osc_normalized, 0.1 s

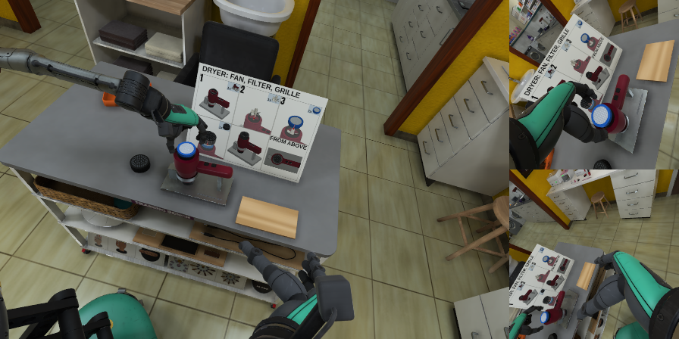R 483 -146 379, 25 83 -50, 78 -48 -39, 96, tips 15 -12 123, 21 106 124, 4 106 125, -13 107 122, -28 104 102. L 515 267 191, 0 0 -100, -100 -7 0, 68, tips 15 -5 125, 24 -88 126, 6 -89 126, -10 -40 66, -22 -39 59. Base. Camera 322 -208 760, 44 44 -79, 83 -53 16

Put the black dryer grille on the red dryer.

[0.000, 0.000, 0.000, 0.000, 0.000, 0.000, -1.00, 0.000, 0.000, 0.000, 0.000, 0.000, 0.000, 0.000, 0.000, 0.000, 0.000, 0.000, 0.000, 0.000, 0.000, 0.000, -0.019, 0.055, 0.039, 0.002, -0.058, 0.056, -0.43, 0.000, 0.000, 0.000, 0.000, 0.000, 0.000, 0.000, 0.000, 0.000, 0.000, 0.000, 0.000, 0.000, 0.000, 0.000, 0.000, 0.000, 0.000]
